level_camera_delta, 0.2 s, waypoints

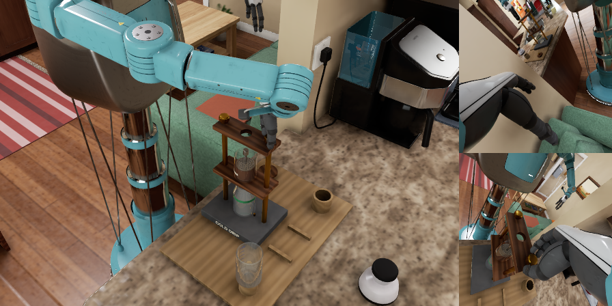R 83 608 746, 0 100 1, -7 -1 100, 30, tips 16 24 124, 22 69 125, 4 70 125. L 81 695 1531, 0 100 0, -26 0 97, 96, tips 15 12 123, 21 -106 124, 4 -106 125. Base. Camera 938, -1 66 75, 100 1 0

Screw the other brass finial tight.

R500500498498500500501t501500500i500500500m500501500 L500500499 B500500500
